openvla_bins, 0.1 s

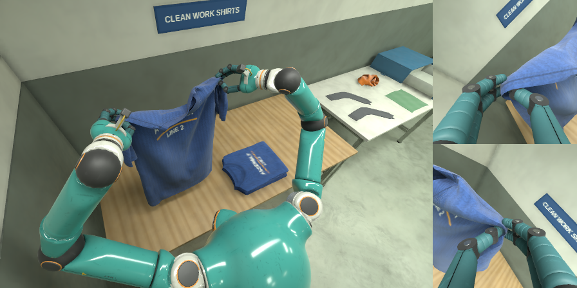R 16 -231 714, -80 -21 55, 25 -97 -1, 0, tips 0 -9 146, 12 3 147, -12 4 148. L -271 -73 569, -24 -51 83, 74 46 49, 0, tips 0 6 146, 12 -5 147, -12 -4 148. Base. Camera 1099, 4 -64 -76

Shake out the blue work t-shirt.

130 127 129 135 132 123 0 128 128 128 128 128 128 128 128 128 128 129 127 125 122 134 0 128 128 128 128 128 128 128 128 128 128 128 128
